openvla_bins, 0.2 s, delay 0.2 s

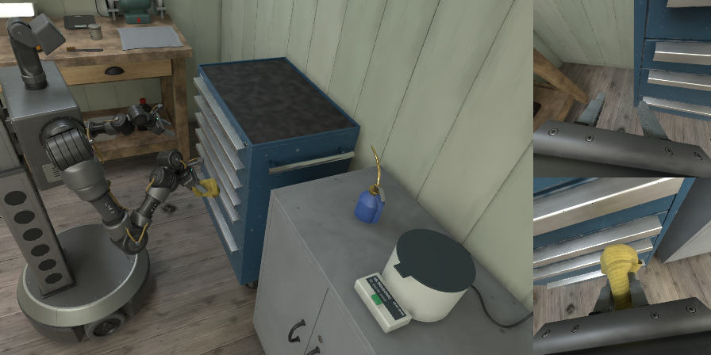R -260 42 1510, 47 51 72, 37 63 -69, 23. L -491 -246 1874, 50 20 84, 43 79 -44, 56. Base. Camera 1343, 9 -76 -64

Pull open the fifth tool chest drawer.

128 128 128 128 128 128 36 143 143 135 168 149 151 131 128 128 128
